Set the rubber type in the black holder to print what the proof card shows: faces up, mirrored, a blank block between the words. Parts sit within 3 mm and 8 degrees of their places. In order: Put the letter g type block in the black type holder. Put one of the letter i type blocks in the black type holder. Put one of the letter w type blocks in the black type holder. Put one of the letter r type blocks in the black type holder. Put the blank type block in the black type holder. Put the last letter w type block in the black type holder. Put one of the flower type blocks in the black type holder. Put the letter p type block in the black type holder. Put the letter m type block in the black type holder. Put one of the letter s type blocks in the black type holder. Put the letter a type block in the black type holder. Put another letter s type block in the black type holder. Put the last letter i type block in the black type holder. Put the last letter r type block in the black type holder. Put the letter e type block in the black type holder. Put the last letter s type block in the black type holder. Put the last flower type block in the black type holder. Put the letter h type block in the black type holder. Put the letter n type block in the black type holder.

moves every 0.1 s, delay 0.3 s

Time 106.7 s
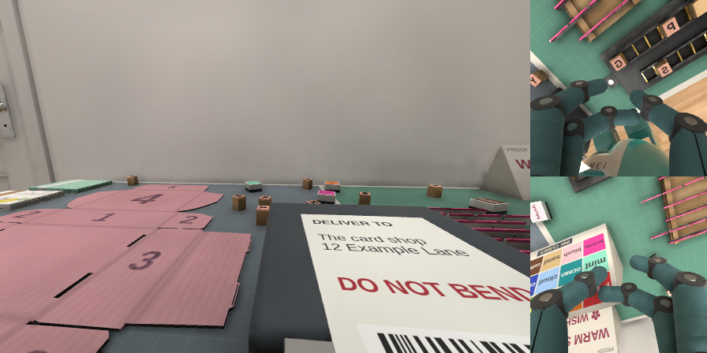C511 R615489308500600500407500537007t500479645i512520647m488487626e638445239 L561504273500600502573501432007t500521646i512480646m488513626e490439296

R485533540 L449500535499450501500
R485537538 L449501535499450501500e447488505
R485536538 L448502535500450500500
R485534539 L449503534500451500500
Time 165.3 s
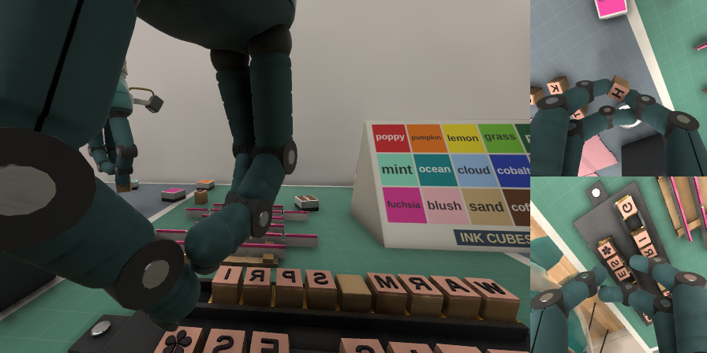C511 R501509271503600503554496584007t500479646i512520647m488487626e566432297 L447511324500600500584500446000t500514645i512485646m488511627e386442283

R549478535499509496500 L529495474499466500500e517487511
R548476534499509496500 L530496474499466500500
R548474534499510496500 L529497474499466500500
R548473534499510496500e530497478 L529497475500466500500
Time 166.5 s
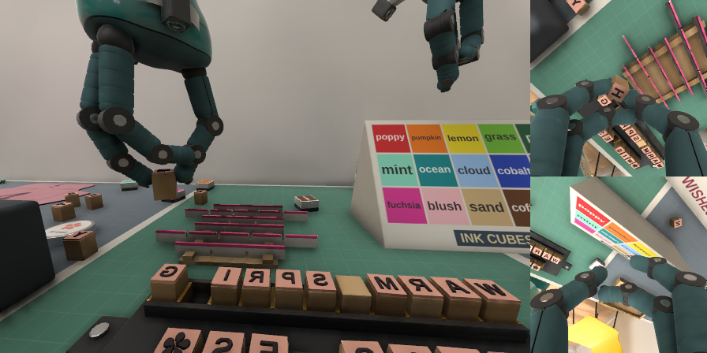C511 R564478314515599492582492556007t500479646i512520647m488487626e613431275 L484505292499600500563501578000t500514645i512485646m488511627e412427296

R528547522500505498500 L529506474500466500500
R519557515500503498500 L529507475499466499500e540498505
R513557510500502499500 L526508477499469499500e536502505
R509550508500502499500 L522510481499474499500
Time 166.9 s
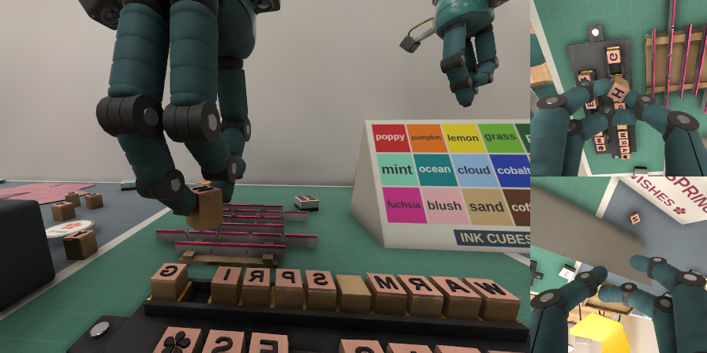C511 R584483328517597486589491545007t500479646i512520647m488487626e615433275 L497506280499600499517501598000t500514645i512485646m488511627e430419299

R507539506 L517510486500480500500
R505526504501501500500 L511509491500487500500
R503513503 L505505495500493499500
hold
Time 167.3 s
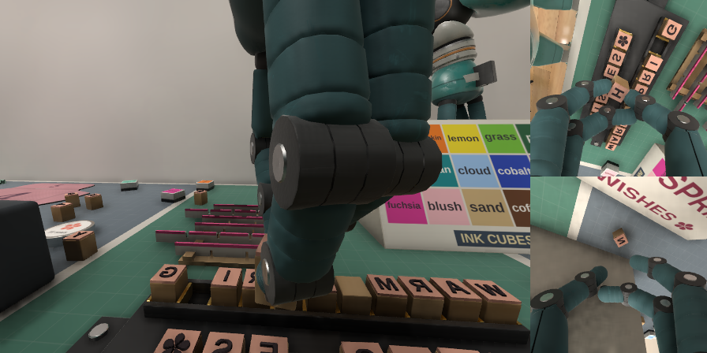C511 R591507333518597484591490541007t500479646i512520647m488487626e616443278 L508510270500600498473502596000t500514645i512485646m488511627e447418299

R499500500500500500500
hold
hold
hold
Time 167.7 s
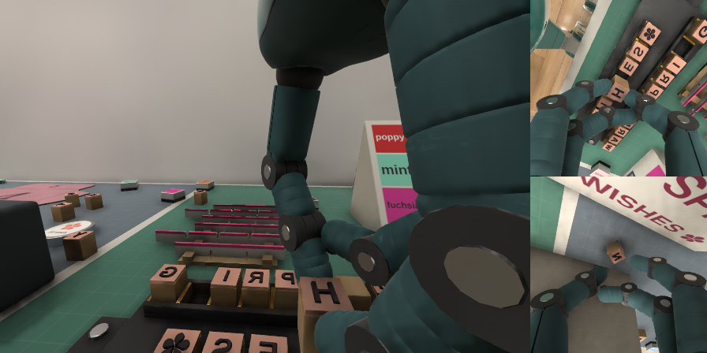C511 R593514334518597485591489540007t500479646i512520647m488487626e616446279 L511512268500600498461502592000t500514645i512485646m488511627e452417299

R499502500 L500504501501501500500
R499505500 L500508501502502500500
R500509500 L500511501
R502512499 L500512501
R502513498 L500511500
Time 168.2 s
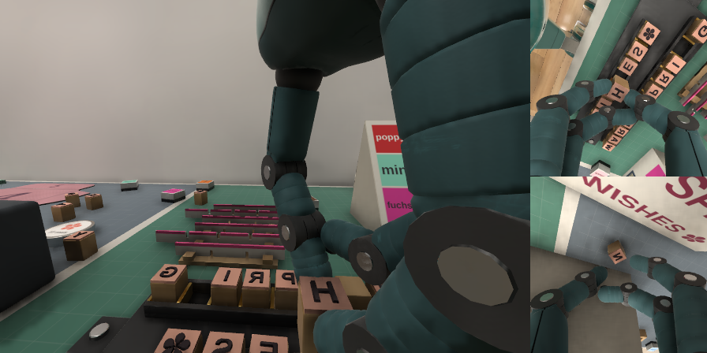C511 R592514334518597484591489540007t500479646i512520647m488487626e616446279 L511513268501600499461501592000t500514645i512485646m488511627e453418299

R503513498 L500510500
R502510498 L500509500
R501506499 L500508500
R500502500 L500505500
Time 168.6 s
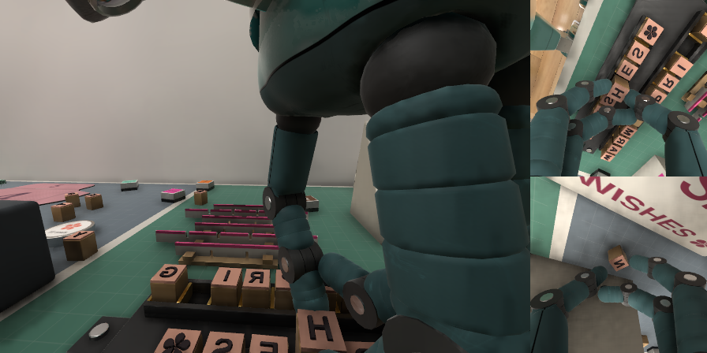C511 R593519334518597484591489540007t500479646i512520647m488487626e617448279 L511518268500600500463500593000t500514645i512485646m488511627e455420300

hold
hold
Rt500507500i500493500
hold
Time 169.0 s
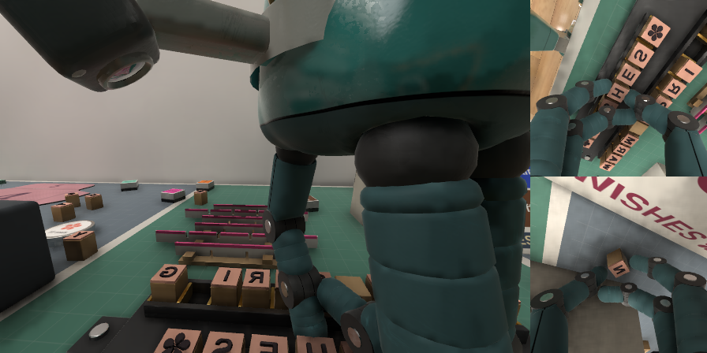C511 R593522333519597484591489540007t500479646i512520647m488487626e617449279 L511521268500600500463500593000t500514645i512485646m488511627e457421301

hold
hold
Rt500503499i500496499
Rt500505498i500494498
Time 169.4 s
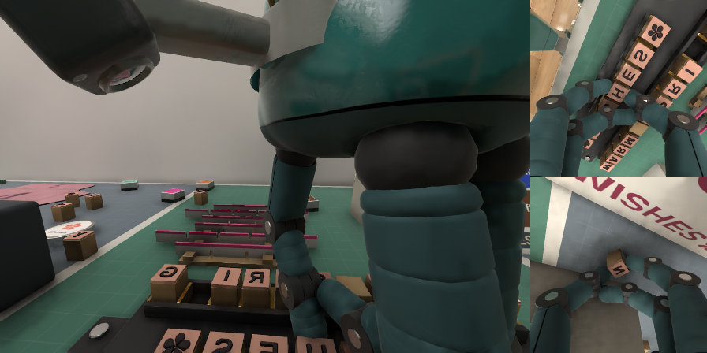C511 R593522333518597484591489540001t500484646i512515647m488488626e617449279 L511521268500600500463500593000t500514645i512485646m488511627e457421301

Rt500507497i500493498
Rt500509496i500492497
Rt500510496
Rt500511496i500491496
hold
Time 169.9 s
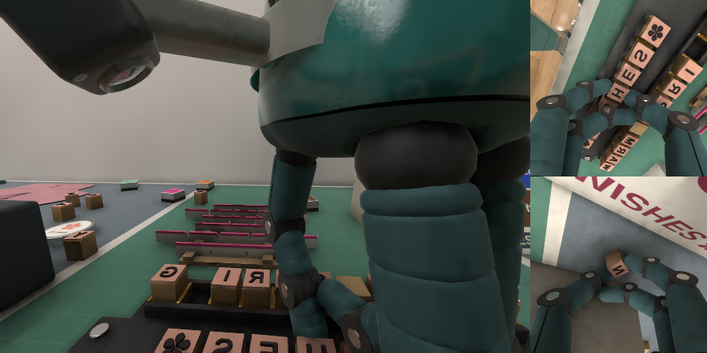C511 R593522333518597484591489540000t500484646i512514647m488488627e617449279 L511521268500600500463500593000t500514645i512485646m488511627e457421301

hold
Lt500511500i500492500
Lt500517499i500487499
Lt500518499i500487499
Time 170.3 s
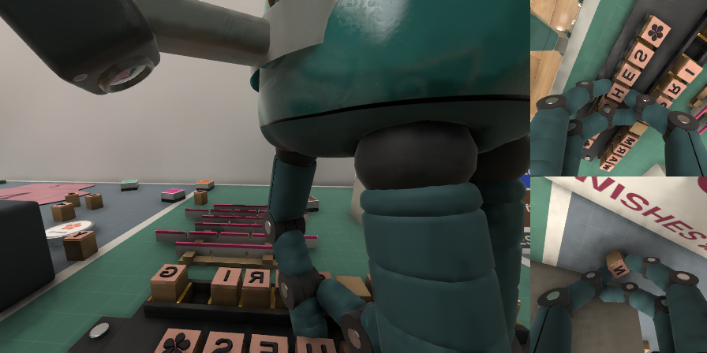C511 R593522333518597484591489540000t500486645i512514647m488488627e617449279 L511521268500600500463500593000t500514645i512485646m488511627e457421301

Lt500504500i500495500
Lt500495501i500503501
Lt500488501i500506501
hold
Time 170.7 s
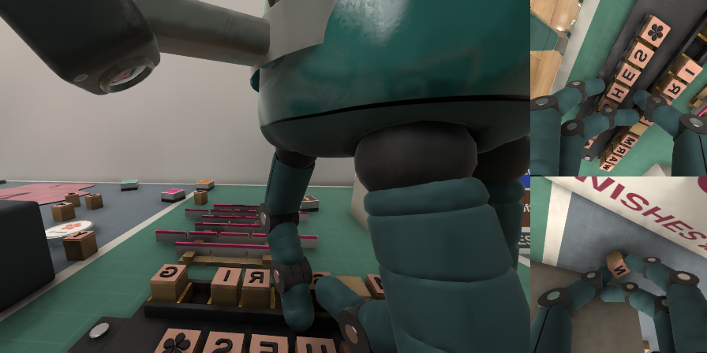C511 R593522333518597484591489540000t500486645i512514647m488489627e617449279 L511521268500600500463500593012t500525645i512478646m488513626e457421301

Li500503500
Lt500497500i500502500
hold
hold
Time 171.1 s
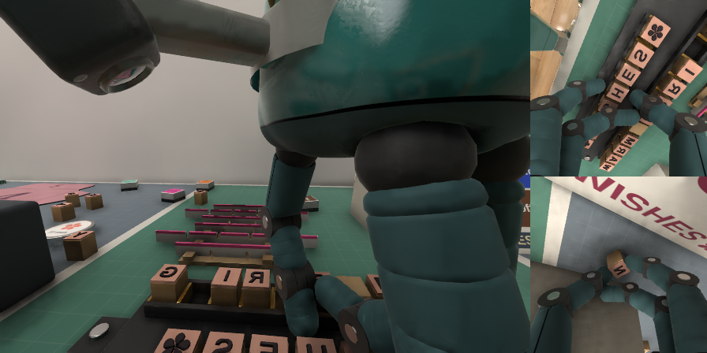C511 R593522333518597484591489540000t500486645i512514647m488489627e617449279 L511521268500600500463500593006t500519645i512478646m488513626e457421301

hold
R500485500 L500485500
R500469500e499485496 L499471500
R498461498500497500500e499481494 L495475503
R495460497500494500500 L490486506
R491453496500491500500 L486491509500500501500
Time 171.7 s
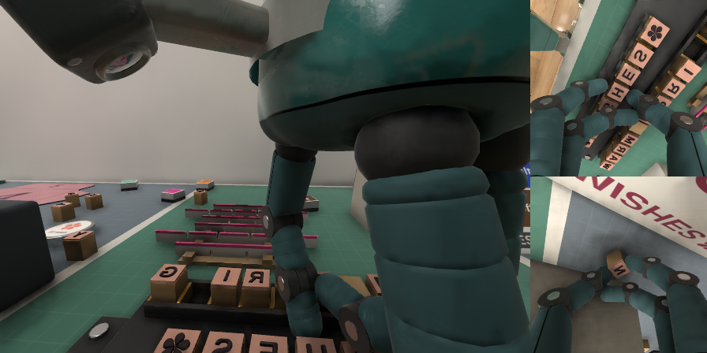C511 R593520333518597484591489540000t500486645i512514647m488489627e617448279 L511519268500600500463500593004t500517646i512480646m488513627e456420300

R488443495500488500500 L483490511
R483441491499482499500 L481490512
R477445488500475499500e491475495 L480490512
R467456484500465500500 L481491512e468510503
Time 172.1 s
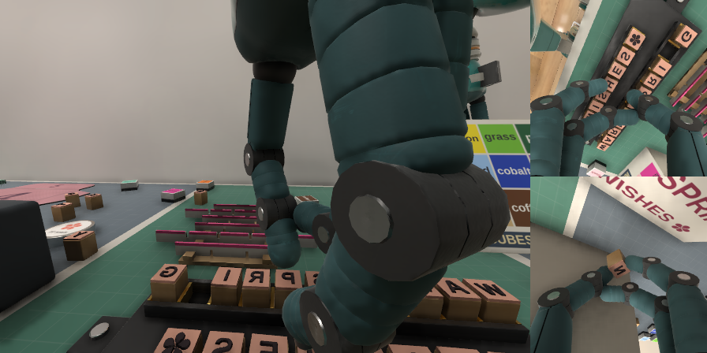C511 R592504333519597486588489546000t500486645i512514647m488489627e617441277 L508511270501600500462500593004t500517646i512480646m488513627e447417299

R459469479500456500500 L481491512
R454483477500451500500 L480491513
R454494477500451500500 L480492513
R455501478500451500500 L481493513
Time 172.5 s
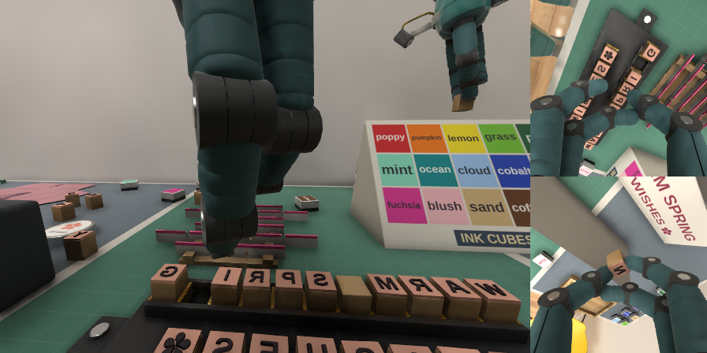C511 R583480329523597493570488571000t500486645i512514647m488489627e614431274 L500507275500600500462500593004t500517646i512480646m488513627e434419299

R455506478500450500500e495497503 L480494513
R455514478500450501500e495501505 L480497513
R455521478500450501500e494505508 L479499513
R455527478499450501500e493511513 L479500514
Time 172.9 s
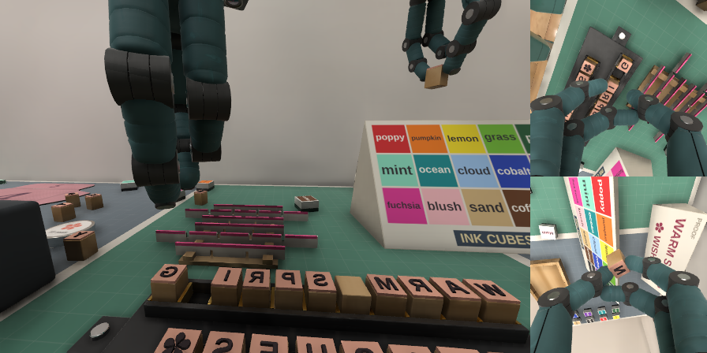C511 R561474318521597513496488599000t500486645i512514647m488489627e612428274 L490503282500600500462500593004t500517646i512480646m488513627e421421297

R455528479499451501500e490512516 L479500514
R455529479500450501500e487514518 L479500513
R455528479500450501500e485517520 L479499512
R455528479499450501500e481519522 L479496512
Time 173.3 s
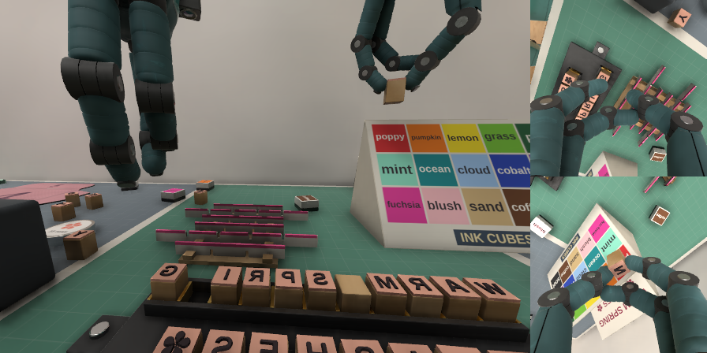C511 R541482309506597524429488570000t500486645i512514647m488489627e609430278 L481502287500600500462500593004t500517646i512480646m488513627e409424293

R455527479499450501500e477521523 L479494512
R455524479500451501500e474522523 L479494512
R456522480500451501500e469522522 L479494511
R458523482499454500500e467523521 L481494510
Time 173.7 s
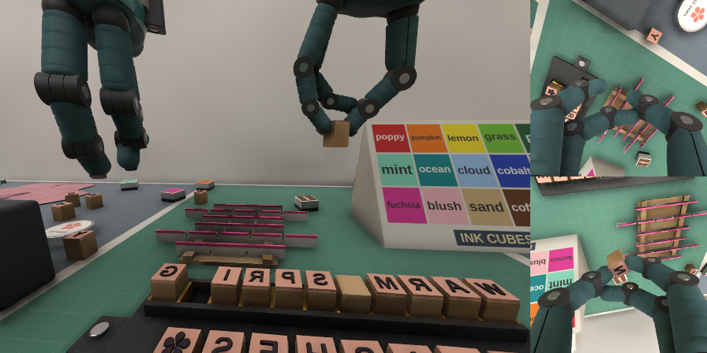C511 R521495300488597521401487502000t500486645i512514647m488489627e602437287 L472501293500600500462500593004t500517646i512480646m488513627e399428288

R463525484499460500500e467523518 L484495509
R472522487500470501500e474519513 L488497508
R482515492500479501500 L492497505
R492508496500489500500 L496499502
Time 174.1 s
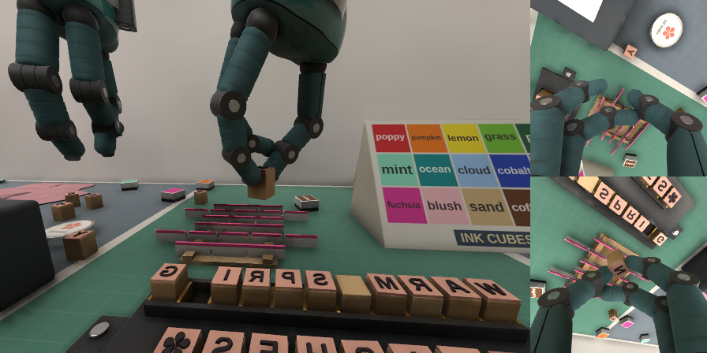C511 R502505291477597507424487437000t500486645i512514647m488489627e588446297 L463498298500600500462500593004t500517646i512480646m488513627e391430282

hold
R500500500
L500500500
R500500499
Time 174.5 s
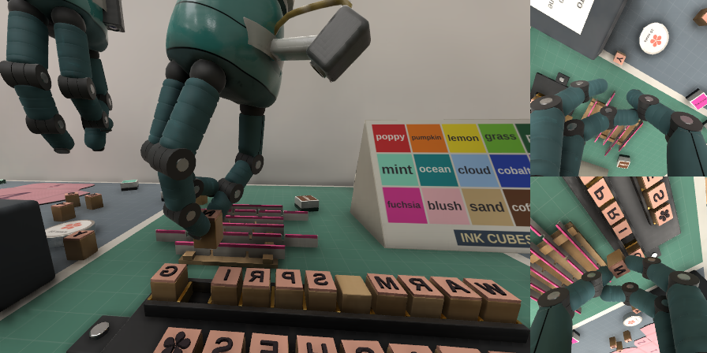C511 R493512287476597498449486415000t500486645i512514647m488489627e580452301 L459497300500600500462500593004t500517646i512480646m488513627e388432279

R500500495
R500501490
R499502488
R499504488
R499505493
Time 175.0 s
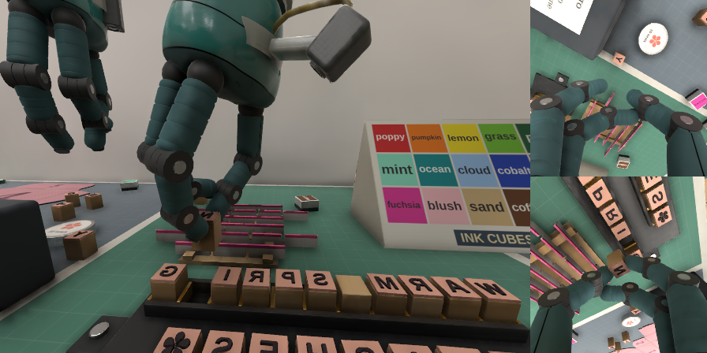C511 R493512286476597499449486415000t500486645i512514647m488489627e580452301 L459497300500600500462500593004t500517646i512480646m488513627e388432279

R500507497
R500509500
R500510500
R500510500
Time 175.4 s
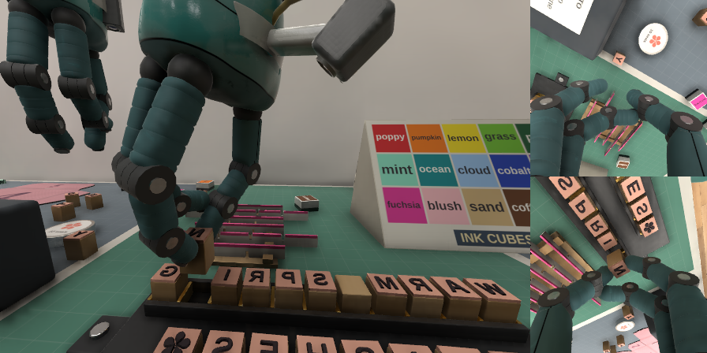C511 R493513282476597499449486415000t500486645i512514647m488489627e578453301 L459497300500600500462500593004t500517646i512480646m488513627e388432279

R500509500
R500508500
R500508500
R500506500
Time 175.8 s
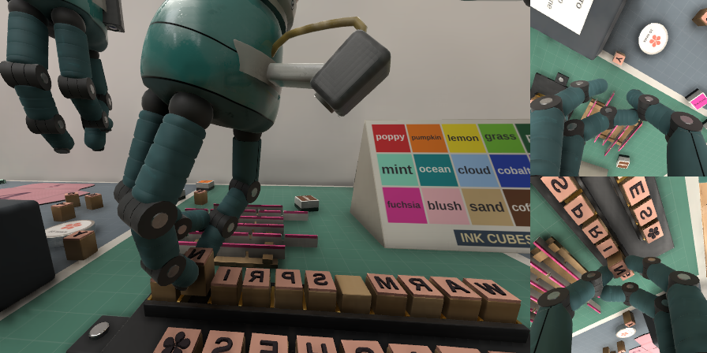C511 R493517282476597499449486415000t500486645i512514647m488489627e578455301 L459497300500600500462500593004t500517646i512480646m488513627e388432279

hold
R500500500
hold
Rt500492500i500506500
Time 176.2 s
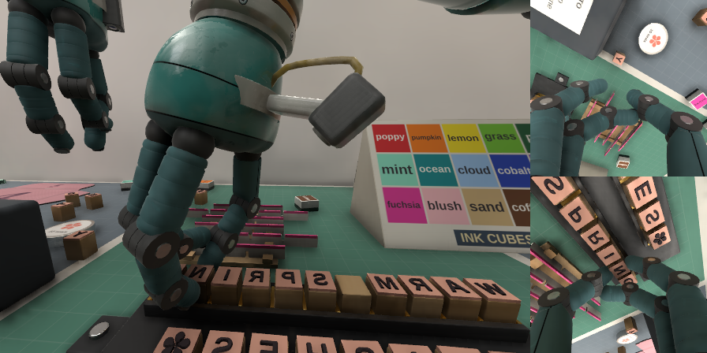C511 R493521282476597499449486415000t500486645i512514647m488489627e578458302 L459497300500600500462500593004t500517646i512480646m488513627e388432279

Rt500486500i500511500
Rt500482498i500514499
Rt500494500i500506500
Rt500503500i500498500
Rt500508501i500494500
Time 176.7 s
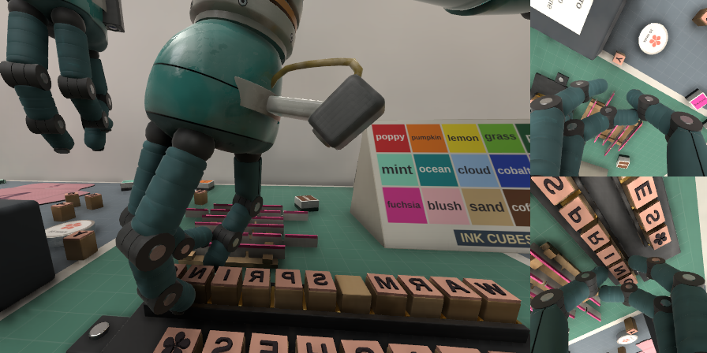C511 R493521282476597499449486415010t500477645i512521647m488487626e578458302 L459497300500600500462500593004t500517646i512480646m488513627e388432279

Ri500495500
hold
hold
hold
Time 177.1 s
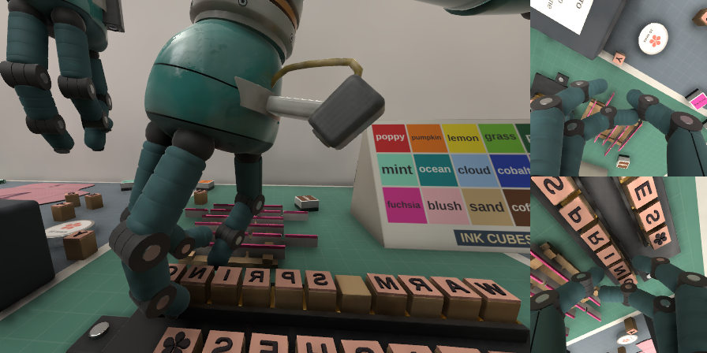C511 R493521282476597499449486415010t500477645i512521646m488487626e578458302 L459497300500600500462500593004t500517646i512480646m488513627e388432279

R500486500
R500473500
R500467500e501476496
R500470500
R500481500
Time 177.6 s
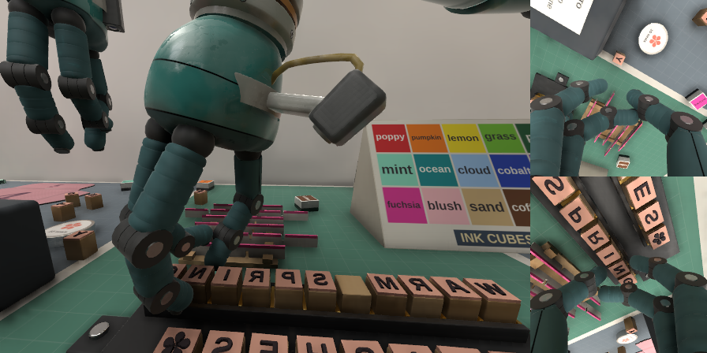C511 R493520282476597498449486415008t500479645i512520646m488487626e578456302 L459497300500600500462500593004t500517646i512480646m488513627e388432279

R500494500500500500500
hold
hold
R507494510500500498500t500497500i500503500m500524517 L500498500t500504499i500499500m500475517
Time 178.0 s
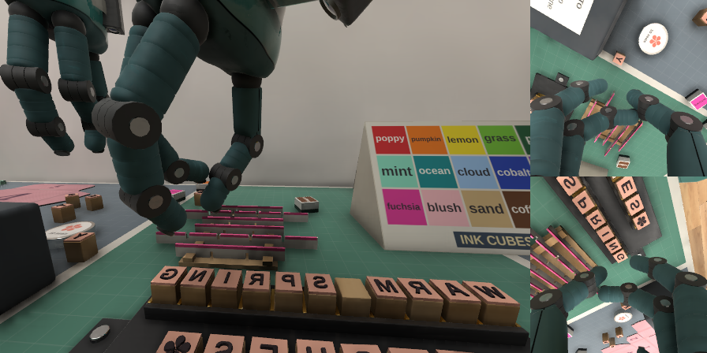C511 R493507282476597499449486415008t500479645i512520646m488487626e578449300 L459498300499600500462500593004t500517646i512480646m488513627e388432279

R514488522500500496500t500489500i500512500m500541520 L500496500t500513499i500491500m500464517
R521487535501500494500t500481500i500520500m500547517 L500493500t500521500i500482500m500457515
R526489544501500492500t500475500i500525500m500543507 L500492500t500526500i500476500m500462507
R529488550500500491500t500473500i500527500m500536502 L500491500t500527500i500473500m500464503
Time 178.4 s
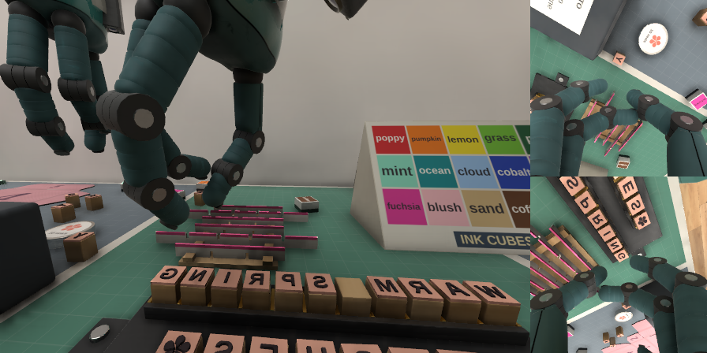C511 R494506283477597499449487415010t500478645i512520646m488491630e579448300 L459497300500600500462500593006t500518646i512480646m488509630e388432279

R531485551500500491500t500474500i500528500m500532500e510493495 L500491500t500527500i500472500m500467501
R529485548501500492500t500472499i500527500m500528499e506490495 L500492500t500527500i500474500m500471500
R525486542501500493500t500482500i500517500m500517499 L500493500t500523499i500482500m500480500
R519489532501500494500t500490500i500511499m500511499 L500494500t500513499i500486499m500486499
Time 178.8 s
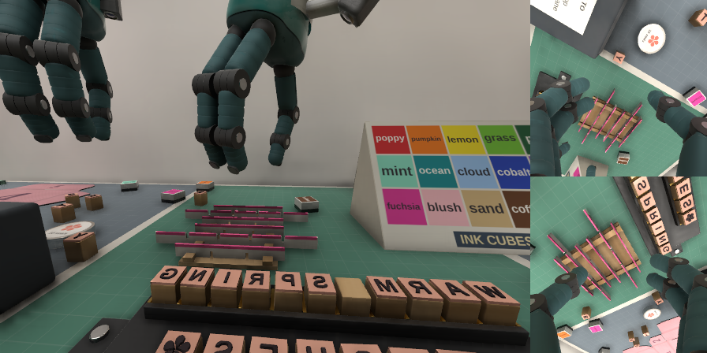C511 R505500301488599499448493415075t500453646i512545647m488544648e585447298 L459494300500600500462500593069t500545646i512457647m488461647e388431278

R513492522501500495500t500495499 L500496500t500506499m500492499
R507497511t500498500 Lm500496500
hold
L500500500
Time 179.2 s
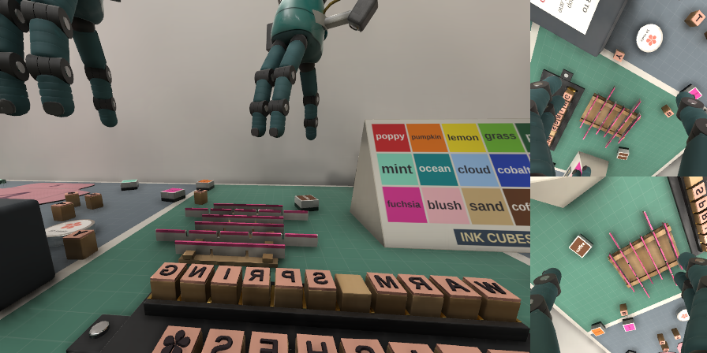C511 R516494319498600499447498415126t500427646i512572647m488571647e587443296 L459490300500600500462500593126t500574645i512430647m488430647e388430278

hold
Lt500499501
hold
hold
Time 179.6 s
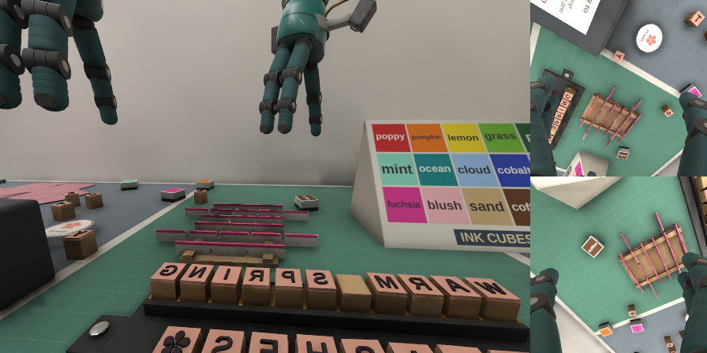C511 R518493322500600500447500415126t500425646i512574646m488574647e587443296 L459490300500600500462500593126t500576645i512426646m488426647e388430278

hold
hold
hold
hold
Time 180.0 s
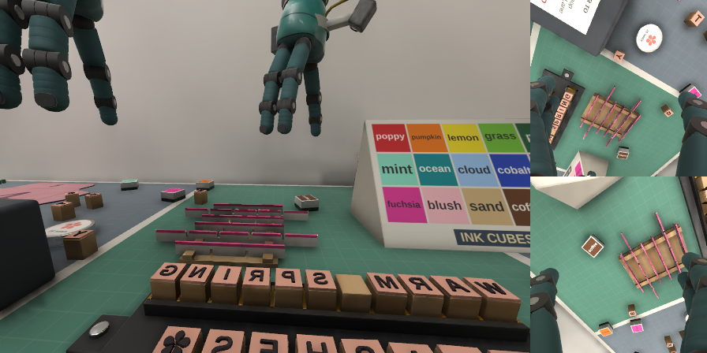C511 R518493322500600500447500415126t500425646i512574646m488574647e587443296 L459490300500600500462500593126t500575646i512426646m488426647e388430278

hold
hold
hold
hold
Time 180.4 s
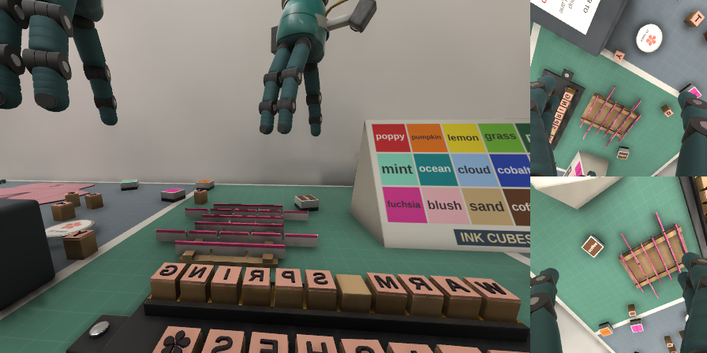C511 R518493322500600500447500415126t500425646i512574646m488574647e587443296 L459490300500600500462500593126t500575646i512426646m488426647e388430278

done
